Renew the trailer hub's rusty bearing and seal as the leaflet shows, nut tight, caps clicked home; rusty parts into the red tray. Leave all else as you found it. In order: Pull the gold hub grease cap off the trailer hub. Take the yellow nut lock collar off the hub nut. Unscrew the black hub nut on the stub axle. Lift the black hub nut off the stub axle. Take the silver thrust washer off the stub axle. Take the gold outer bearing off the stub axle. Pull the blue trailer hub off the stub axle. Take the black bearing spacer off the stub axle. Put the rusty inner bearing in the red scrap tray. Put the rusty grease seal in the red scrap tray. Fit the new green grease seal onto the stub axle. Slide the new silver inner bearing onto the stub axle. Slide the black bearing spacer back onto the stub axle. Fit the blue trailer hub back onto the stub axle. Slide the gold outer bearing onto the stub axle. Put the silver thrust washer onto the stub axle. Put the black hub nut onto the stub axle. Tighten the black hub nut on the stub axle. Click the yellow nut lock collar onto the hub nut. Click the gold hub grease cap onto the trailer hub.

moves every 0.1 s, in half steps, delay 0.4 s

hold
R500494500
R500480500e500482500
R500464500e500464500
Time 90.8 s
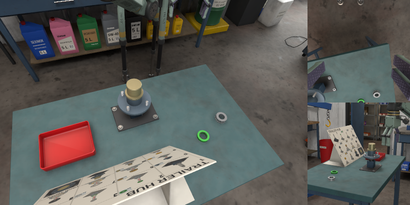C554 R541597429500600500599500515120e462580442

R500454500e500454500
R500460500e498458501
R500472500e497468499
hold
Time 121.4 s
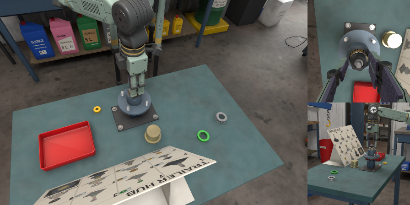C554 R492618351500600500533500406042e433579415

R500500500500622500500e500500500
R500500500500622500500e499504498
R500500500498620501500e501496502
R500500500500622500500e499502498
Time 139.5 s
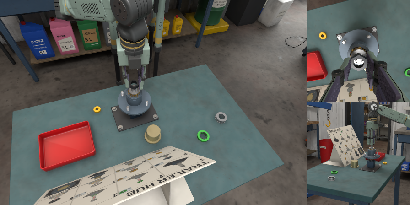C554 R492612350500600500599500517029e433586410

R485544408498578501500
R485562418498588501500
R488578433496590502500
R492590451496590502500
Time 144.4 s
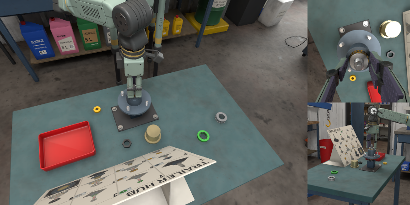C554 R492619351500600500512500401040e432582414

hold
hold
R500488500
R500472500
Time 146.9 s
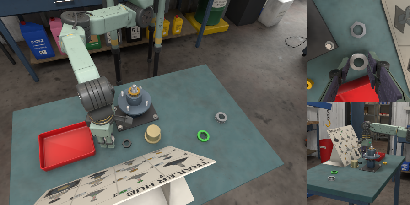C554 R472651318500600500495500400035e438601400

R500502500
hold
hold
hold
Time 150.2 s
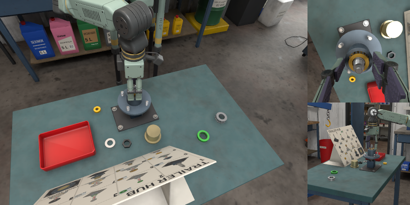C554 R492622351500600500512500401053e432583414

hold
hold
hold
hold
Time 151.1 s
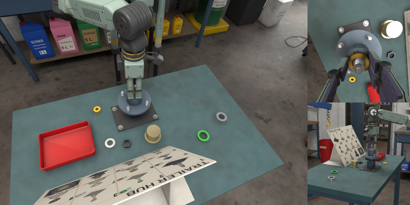C554 R493622351500600500512500401040e432583414

R525458492
R555486485
R578506478e552490464
R590528475e555498458
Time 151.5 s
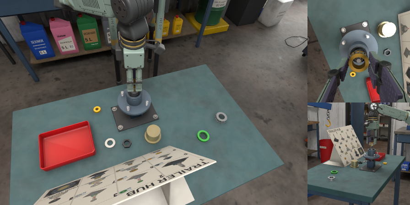C554 R493610351500600500512500401040e434579414

R590548475
R583566478
R575578480
R561586484
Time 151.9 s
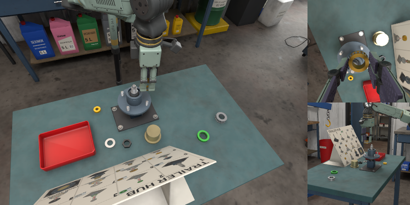C554 R505608347499600500512501401040e443576409

R549596488
R535604490499500498500
R523604493
R512594497
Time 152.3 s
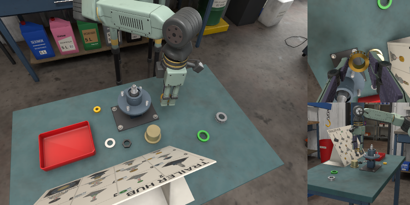C554 R522622343499600500512501401040e453579400

R506578499
R502556499
R500534500
R498518501
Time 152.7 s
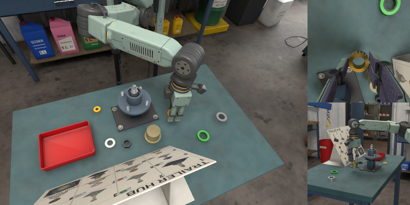C554 R529643341499600500512500401040e456589394

R498512501500500500512
hold
hold
hold
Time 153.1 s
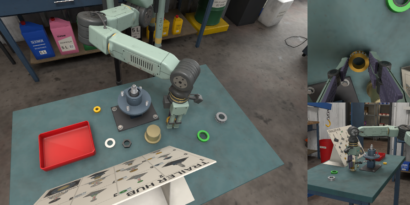C554 R529654341500600500512500401040e455595392

hold
hold
R500478500500500500521
R498452501
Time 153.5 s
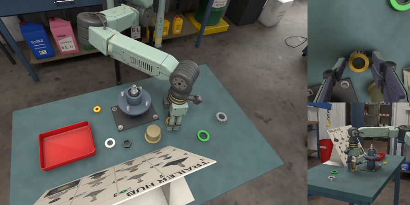C554 R529655341500600500512500401051e455595392

R488424503
R475408508
R460400510
R449400513
R439408516
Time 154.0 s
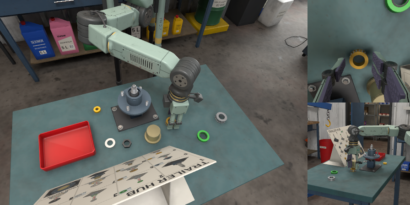C554 R529652341500600500512500401054e455593393

R433416518
R424422521
R420430523
R417446522
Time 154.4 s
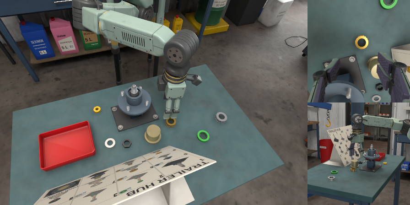C554 R521630343500600500512500401073e451584398

R419464521
R437494517
R464524508
R484556503
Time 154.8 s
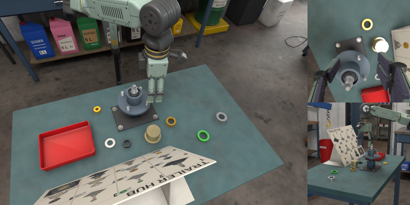C554 R508615347500600500512500401073e443578407

R494576501
R500570500
R502550499
R500530500
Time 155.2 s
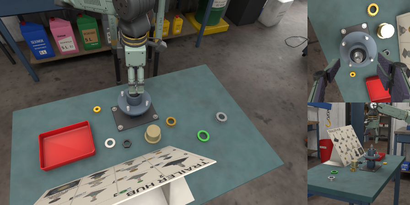C554 R494610351500600500512500401073e435578414

R500518500e495502504
R500508500
hold
hold
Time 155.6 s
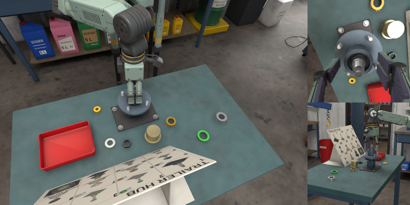C554 R493625351500600500512500401073e431584414

R500500500500500500473
hold
hold
hold
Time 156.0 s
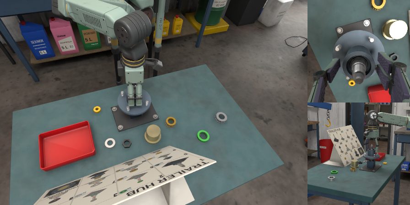C554 R493627351500600500512500401073e431584414

hold
hold
hold
hold
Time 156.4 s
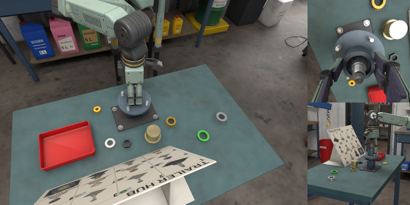C554 R493627351500600500512500401059e431584414

hold
hold
R500492500
R500482500
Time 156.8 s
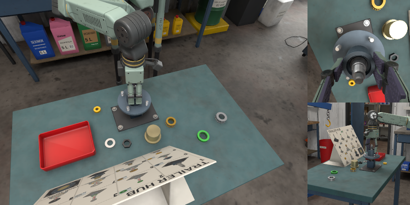C554 R493627351500600500512500401056e431584414

R500462500
R501436502
R501412502
R501390502
R501388502
R504396503
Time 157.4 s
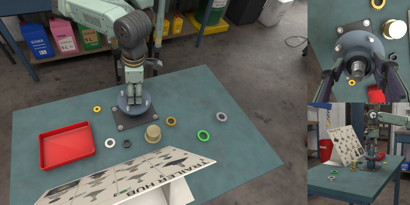C554 R492625350500600501512501401056e431584414

R513422505
R532442507
R557468513
R580484519
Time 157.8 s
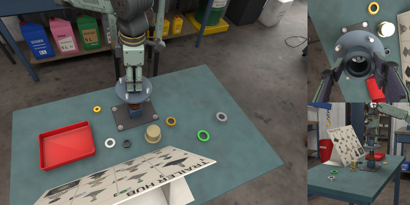C554 R492609351500600501512501401056e436576414

R591504523e532510469
R590518521e530520461
R583530520e527520467
R581536521e530510475
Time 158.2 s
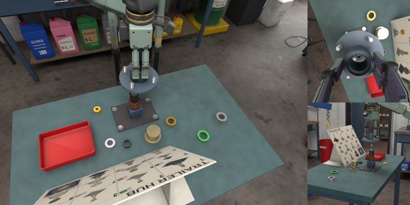C554 R499595352500600500512500401056e443570413

R581544521e531510476
R575546518e531510476
R570550517e531526468
R569556518e531544459
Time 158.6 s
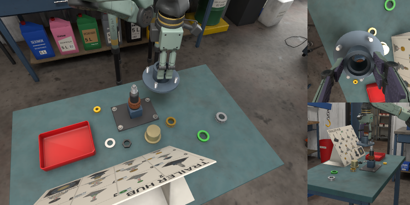C554 R517600356500600500512500401056e450573406

R565560516e531540463
R561564515e531530472
R553566514e527526478
R545570512e522526481
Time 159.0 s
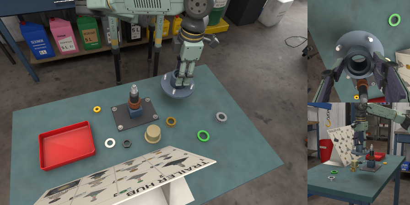C554 R533612360500600500512500401056e456577400

R532570507e514528482
R518562505e507526486
R509544505e500522491
R502524504e498512496
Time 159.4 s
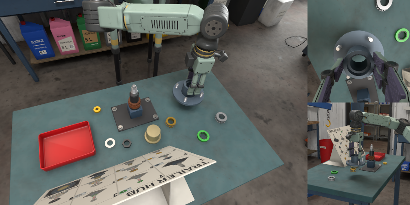C554 R546628363500600500512500401056e463584393

R498510501e497506499
R498510501500500500512e498500501
R498510501
hold
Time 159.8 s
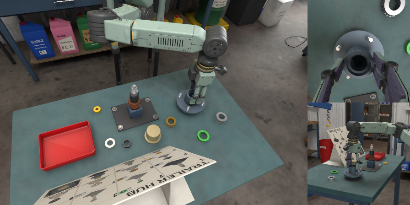C554 R551643364500600500512500401056e465591390

hold
R500500500
hold
hold
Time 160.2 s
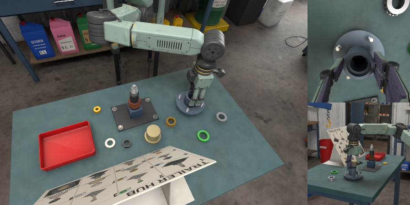C554 R551645365500600500512500401061e464591390

hold
R498478501
R497452499500500500479
R490424498
R478408495
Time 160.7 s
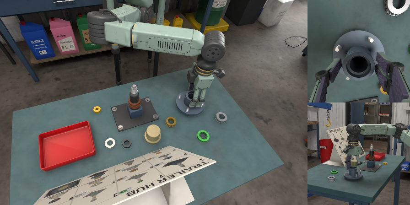C554 R551646365500600500512500401068e465591390

R451410490
R428420483
R410436479
R403448478
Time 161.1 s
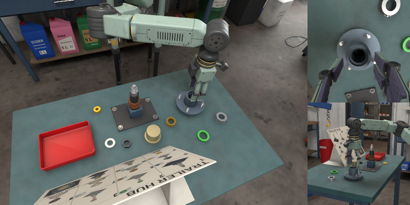C554 R550634364500600500512500401057e465587391

R398458476
R395464475
R390470475
R389474475
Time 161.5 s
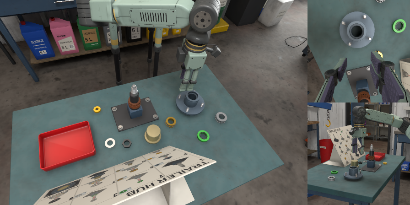C554 R537620361500600500513500401047e457582397

R393482476
R400492477
R426510484
R455530490
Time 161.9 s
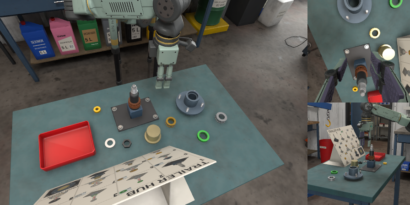C554 R512611355501600500513500401047e445581404

R481560493
R495580498
R500572500
R501554502
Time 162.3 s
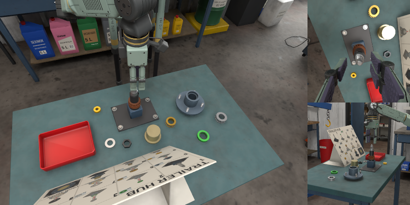C554 R494611351500600500512500401047e435584410

R500532500
R500518500
R500508500
hold
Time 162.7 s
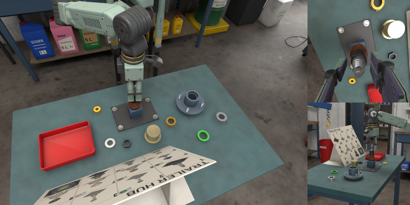C554 R492625351500600500513500401047e431591410

R500500500
R500500500500500500474
hold
hold
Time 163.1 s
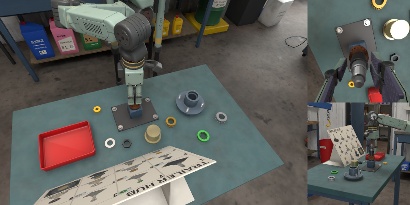C554 R492629351500600500512500401047e430593410

hold
hold
hold
hold
hold
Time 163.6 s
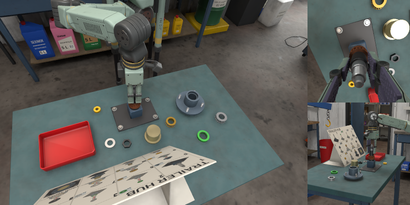C554 R492629351500600500512500401032e430593410

hold
hold
R500486500
R500470500
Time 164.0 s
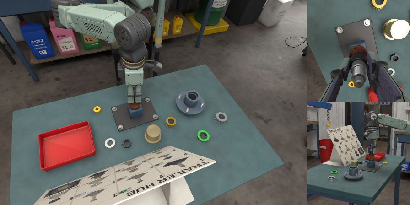C554 R492629351500600500512500401031e430593410

R500442500
R500422500
R500412500
R504414503
R514438507
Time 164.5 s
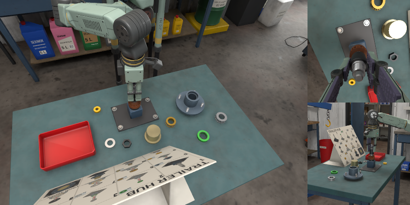C554 R492625351500600500512500401031e430592410

R533466513
R559494525
R582510536
R590528541
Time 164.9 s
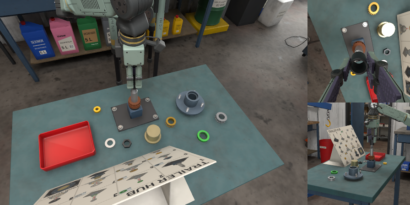C554 R493607351500600500512500401031e435583411

R587544538
R574562534
R562576528
R548588522
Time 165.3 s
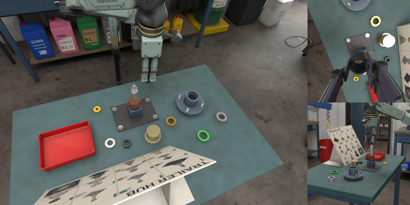C554 R506607357499600500512500401031e439580409

R536598516
R522602509
R514604507
R506590504
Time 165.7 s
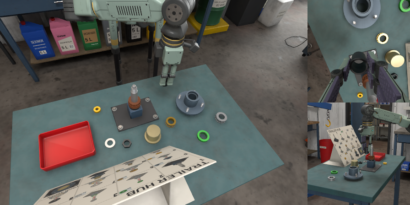C554 R521620364499600500512500401031e444582404

R503576501
R500552500
R500532500
R498518501
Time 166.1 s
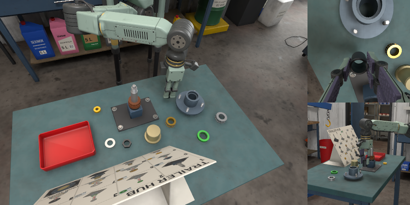C554 R525642366499600500512501401031e443591400

R498512501500500500511
hold
hold
hold
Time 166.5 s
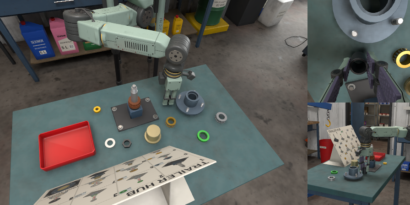C554 R526652366500600500512500401031e442597399

hold
hold
R500480500
R500454500500500500518
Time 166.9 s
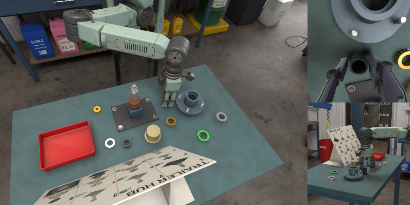C554 R525653366500600500512500401043e442597399

R499426494
R496406486
R488400475
R477404462
R463410449
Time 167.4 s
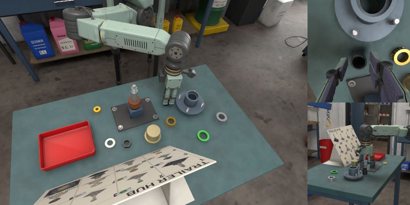C554 R525647366500600500512500401046e442595399

R448422447
R433432452
R418442459
R408456475
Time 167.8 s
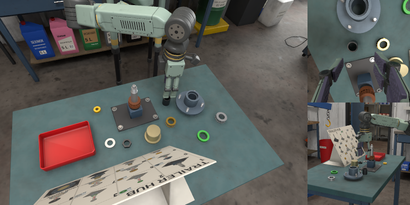C554 R522626360500600500512500401061e444587401

R404468490
R424490503
R444514509
R474550506
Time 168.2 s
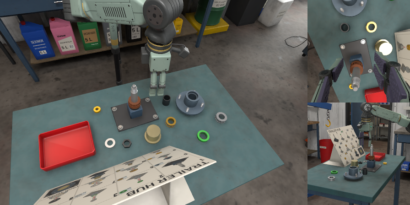C554 R507612350500600501512501401061e443583404

R490578502
R500594500
R502590499
R501574502
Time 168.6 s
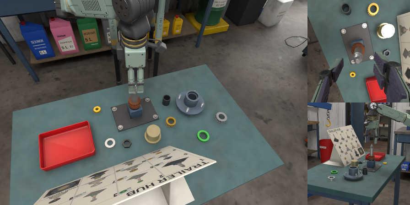C554 R493612351500600500512500401061e435584410

R501550502
R500530500
R500518500
R500508500
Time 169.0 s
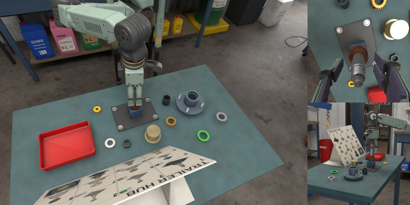C554 R493631351500600500512501401061e430592410

R500502500
hold
R500500500500500500474
hold
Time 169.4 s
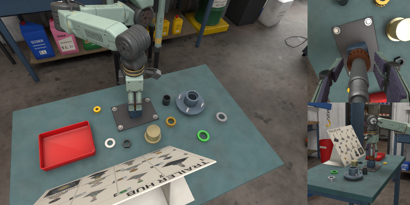C554 R493636351500600500512500401061e428596410

hold
hold
hold
hold
hold
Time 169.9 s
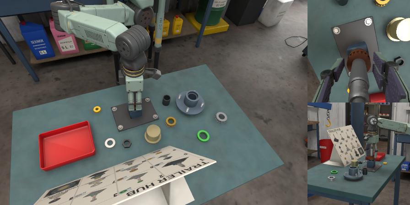C554 R493637351500600500512500401053e428596410

hold
hold
hold
R500486500
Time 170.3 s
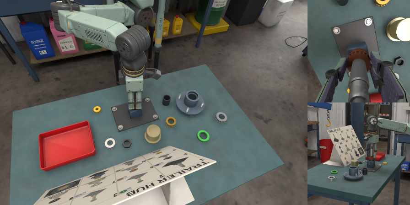C554 R493637351500600500512500401045e428596410

R500468500
R500440500
R500420500
R500404500
R500402500
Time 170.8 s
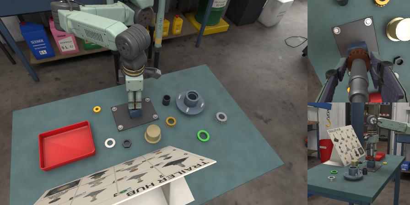C554 R492635351500600500512500401045e428596411

R493422494
R481450487500498500500
R453476471500496500500
R430496456500494500500
